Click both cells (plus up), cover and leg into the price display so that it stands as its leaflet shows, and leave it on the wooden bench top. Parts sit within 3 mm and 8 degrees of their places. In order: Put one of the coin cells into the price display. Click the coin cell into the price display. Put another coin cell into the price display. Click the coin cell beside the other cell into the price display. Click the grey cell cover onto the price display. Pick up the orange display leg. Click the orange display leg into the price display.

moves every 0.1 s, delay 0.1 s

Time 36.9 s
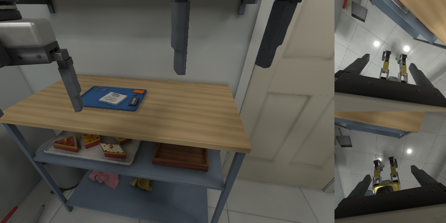C534 R519518300500600500598500520110e585479277 L448537302500600500598500520110e394495256 E488534

hold
E506490
E519465
E535437
E544419
E542424
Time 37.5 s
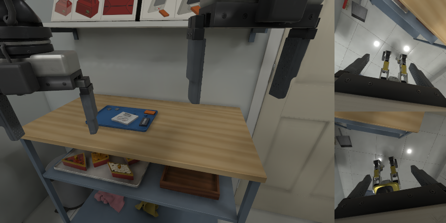C524 R525522297500600500599500512110e590483268 L455541306500600500599500512110e398499264 E493525

E528449
hold
hold
hold
hold
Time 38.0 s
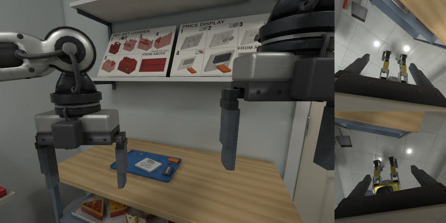C511 R534528293500600500600500500110e594489257 L465547311500600500600500499110e403505276 E500512

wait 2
B501500500
B508500500
B522500500
B537500500
B548500500
B555500500
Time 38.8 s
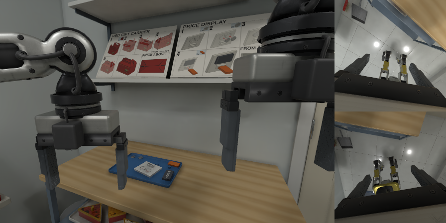C511 R534528293500600500600500500110e594489258 L465547311500600500600500499110e403505277 E500511

B556500500
B553500500
B545500500
B533500500
B518500500
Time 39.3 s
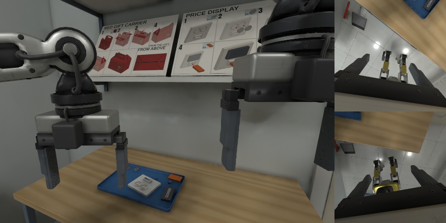C511 R534528293500600500600500499110e594489257 L465547310500600500600500500110e403505276 E500512

B505500497
B500500489
B501500478
B504500465
B505500454
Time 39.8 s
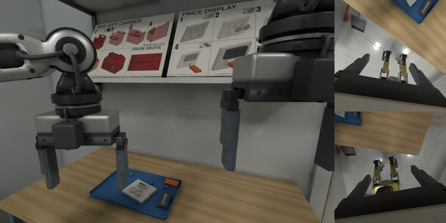C511 R534528293500600500600500500110e594489257 L465547311500600500600500499110e403505276 E500512

R501500500 L501500500 B506500444
R501500499 B507499436
L501500501 B508499431
R501500500 B508500427
B508500425
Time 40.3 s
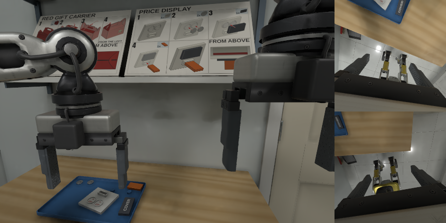C511 R534528293500600500600500499110e595489257 L465547311500600500600500500110e403505276 E500512

L500500499 B507499425
B507499428
B507500433
B506500440
B505500449
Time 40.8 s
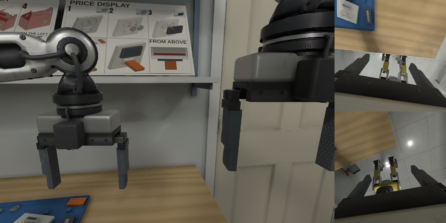C511 R534528293500600500600500499110e595489257 L466547311500600500600500499110e403505276 E500512

R500500500 B504500459
L499500500 B503500470
B502500482
R499500500
L499500499
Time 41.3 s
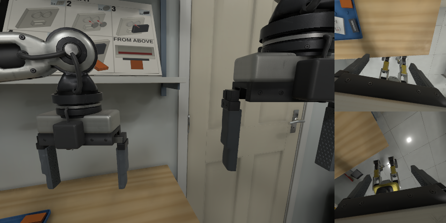C511 R534528293500600500600500499110e595489257 L465547311500600500600500499110e403505277 E500512

hold
hold
hold
E504502
E523510
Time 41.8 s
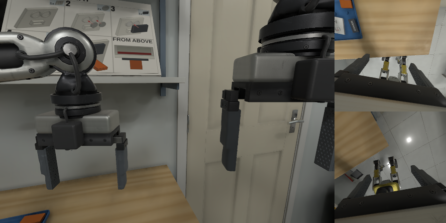C511 R534528293500600500600500499110e594489257 L465547310500600500600500499110e403505276 E500512

E554524
E588539
E613550
E623555
E615551
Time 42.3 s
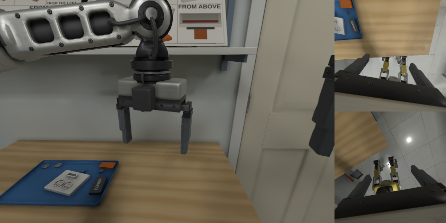C519 R554524279500600500595500468110e600485225 L494544317500600500595500468110e424501304 E518520

E591540
E556525
hold
hold
hold
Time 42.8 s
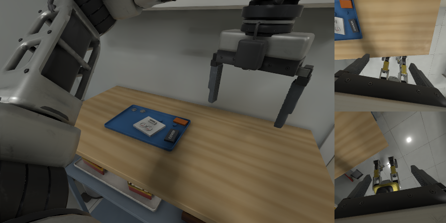C531 R572519250500600500570500429110e589480181 L535539310500600500570500429110e467496330 E545531

hold
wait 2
L496514506500500500460
L491528514500500500460
L484535524500499500460
L480537530500498500463
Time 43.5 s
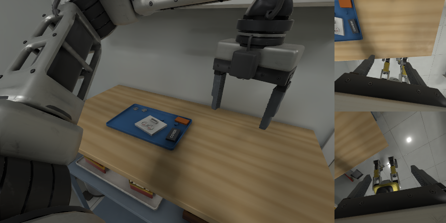C531 R572519249500600500570500429110e589480181 L534545313500600500570500429070e465500333 E545532

L477535534500495500500e471522508
L475531537500492500500e469520505
L473527540500491500500e470520503
L473524541500490500500
L472521542501490500500
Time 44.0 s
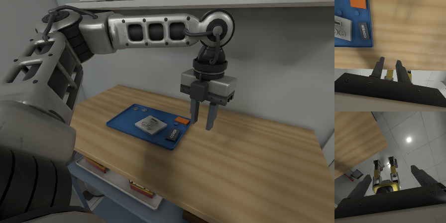C531 R572519249500600500570500429110e589480181 L521563333500600499577500437033e449512337 E545532

L471520543501490500500
L471518543500490501500
L471517544500490501500
L471515544501490500500e485509496
L471515544501490500500e490506497
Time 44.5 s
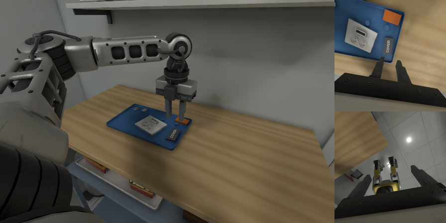C531 R572519249500600500570500429110e589480181 L505574357500600499588500453033e437522336 E545532

L471513544501490500500
L471513545501490500500
L471513545500490500500
L471513544500490500500
L471513544501490500500
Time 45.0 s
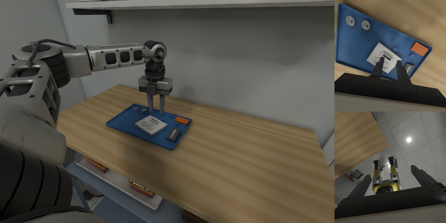C531 R572519249500600500570500429110e589480181 L489581381500600499596500471033e434526336 E545532

L472513543501490500500
L477513537501491500500
L484512528501494500500
L492507515501497500500
hold
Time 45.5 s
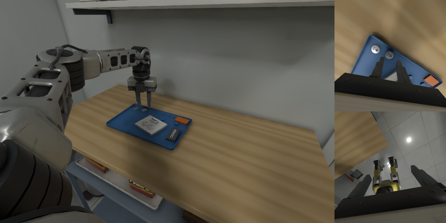C531 R572519249500600500570500429110e589480181 L475589402500600500599500487033e442528339 E545532

hold
L501500500
L501502500
L501509500
L501515499e502500501
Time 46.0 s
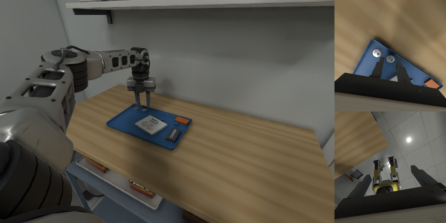C531 R572519249500600500570500429110e589480181 L475589404500600500599500488033e442529339 E545532

L501512500e503501502
L501504500500499500500
hold
L500500500500500500500
hold
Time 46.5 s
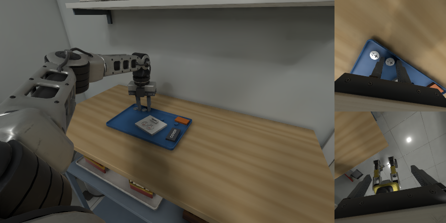C531 R572519249500600500570500429110e589480181 L475594403500600500599500489033e443530339 E545532

L500500500500500500488
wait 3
L500500500500500500497
hold
hold
L500495500
L500490498
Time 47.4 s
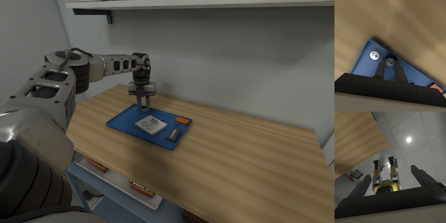C531 R572519249500600500570500429110e589480181 L475594403500600500599500489023e443530339 E545532

L502488489
L503490478500499500500
L504492468500498500500
L505494461500497500500
L506497459500497500500
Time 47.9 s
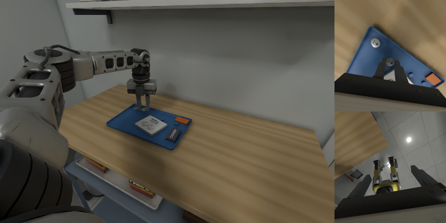C531 R572519249500600500570500429110e589480181 L476589395500600501600500490023e434528336 E545532

L506499460499498500500
L505502466499498500500
L504503475
L502503486499499500500
hold
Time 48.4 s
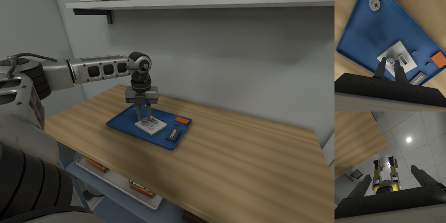C531 R572519249500600500570500429110e589480181 L479588375500600501600500494023e422531330 E545532

hold
hold
L500502500
L500504500
L500505500
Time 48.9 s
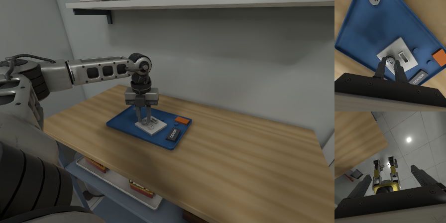C531 R572519249500600500570500429110e589480181 L479589374500600500600500495023e422532330 E545532

L500504500
hold
L500501500500500500507
hold
hold
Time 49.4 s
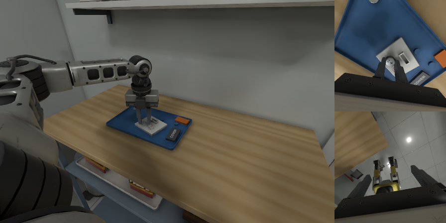C531 R572519249500600500570500429110e589480181 L479591374500600500600500495023e422532330 E545532

hold
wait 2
L500496500
L500492500500500500470
L500494500
hold
